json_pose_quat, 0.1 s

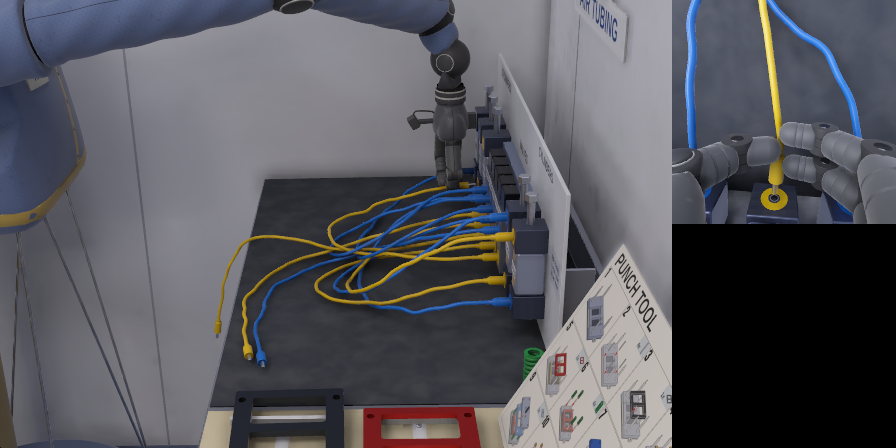R 904 147 52, 2 0 -100, -4 100 -1, 0, tips 0 -14 159, 15 5 161, -15 10 160. Base. Camera 774 -1792 821, -5 91 -40, 100 4 -3
{"arm": {"position": [0.904, 0.147, 0.052], "rotation": [0.009, -0.022, 1.000, -0.002], "gripper": 0.000, "thumb": [0.000, -0.014, 0.159], "index": [0.015, 0.005, 0.161], "middle": [-0.015, 0.010, 0.160]}, "base": [0.000, 0.000, 0.000]}

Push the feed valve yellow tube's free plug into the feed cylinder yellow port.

{"arm": {"position": [0.898, 0.147, 0.053], "rotation": [0.009, -0.023, 1.000, -0.002], "thumb": [0.000, -0.010, 0.157], "index": [0.015, 0.002, 0.159], "middle": [-0.015, 0.007, 0.159]}}
